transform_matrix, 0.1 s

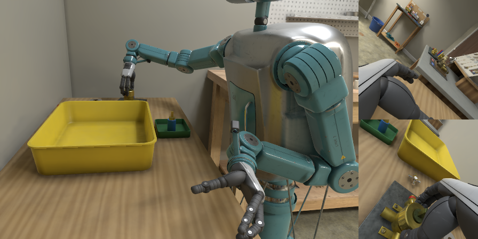R 512 -527 73, 0 -1 -100, 39 92 -1, 51, tips 17 13 124, 21 79 126, 4 78 125. L 363 399 78, 88 46 -13, 47 -87 17, 96, tips 15 12 123, 21 -106 124, 4 -106 125. Base. Camera 522 797 390, -19 -93 -33, -98 18 4
right matrix: -0.919 0.393 -0.003 0.512 0.393 0.919 -0.007 -0.527 0.000 -0.008 -1.000 0.073; gripper: 0.051; thumb: 0.017 0.013 0.124; index: 0.021 0.079 0.126; middle: 0.004 0.078 0.125
left matrix: 0.035 0.473 0.881 0.363 0.207 -0.865 0.456 0.399 0.978 0.167 -0.128 0.078; gripper: 0.096; thumb: 0.015 0.012 0.123; index: 0.021 -0.106 0.124; middle: 0.004 -0.106 0.125
base: 0.000 0.000 0.000

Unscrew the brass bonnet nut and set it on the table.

right matrix: -0.696 0.718 -0.005 0.511 0.718 0.696 -0.006 -0.528 -0.001 -0.008 -1.000 0.073; gripper: 0.062; thumb: 0.016 0.008 0.125; index: 0.021 0.086 0.126; middle: 0.004 0.085 0.126
left matrix: 0.032 0.472 0.881 0.362 0.207 -0.865 0.456 0.400 0.978 0.168 -0.126 0.078
